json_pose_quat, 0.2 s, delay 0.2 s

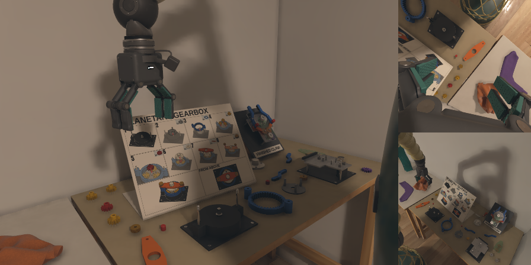R 634 -33 298, 0 0 -100, 0 100 0, 112. Base. Camera 198 386 431, 56 -79 -26, -82 -57 -3
{"arm": {"position": [0.634, -0.033, 0.298], "rotation": [0.000, 0.000, -1.000, 0.000], "gripper": 0.112}, "base": [0.000, 0.000, 0.000]}

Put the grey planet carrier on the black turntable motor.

{"arm": {"position": [0.635, -0.034, 0.297], "gripper": 0.090}}
